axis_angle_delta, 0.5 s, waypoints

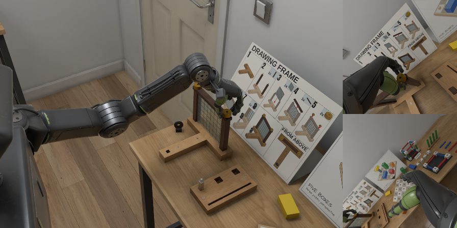R 470 -267 349, 46 81 -37, 78 -57 -27, 96, tips 15 -12 123, 21 106 124, 4 106 125, -13 107 122, -28 104 102. L 668 296 197, 0 0 -100, -100 -8 0, 30, tips 17 -24 124, 24 -68 125, 5 -71 125, -10 -40 60, -21 -39 55. Base. Camera 199 -535 1052, 24 70 -68, 94 -33 -1

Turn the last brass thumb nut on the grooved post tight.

right position: 0.0 0.0 0.0; rotation: -0.76 -0.64 -0.06 0.4
left position: -0.1 -0.2 0.0; rotation: 0.00 0.00 1.00 60.4; gripper: 2.3; thumb: -0.2 -0.4 0.0; index: 0.0 0.3 0.0; middle: 0.1 0.5 0.0; ring: 0.0 0.0 0.6; little: 0.0 0.0 0.5
base: 0.0 0.0 0.0
